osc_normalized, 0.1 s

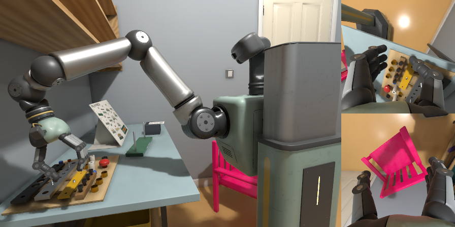R 485 -429 134, 0 0 -100, 0 100 0, 126, tips 0 -75 145, 23 74 147, 0 74 147, -23 74 147. L 14 657 131, -13 -31 -94, -7 95 -30, 50, tips 0 35 145, 23 -33 147, 0 -33 147, -23 -33 147. Base. Camera -491 492 338, 95 -26 -15, -27 -96 -6

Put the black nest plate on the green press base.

[0.000, 0.000, 0.000, 0.000, 0.000, 0.000, -1.00, 0.000, 0.000, 0.000, 0.000, 0.000, 0.000, 0.000, 0.000, 0.000, 0.000, 0.000, 0.000, 0.109, 0.106, -0.014, 0.046, -0.015, -0.023, 0.20, 0.000, 0.000, 0.000, 0.000, 0.000, 0.000, 0.000, 0.000, 0.000, 0.000, 0.000, 0.000, 0.000, 0.000, 0.000]
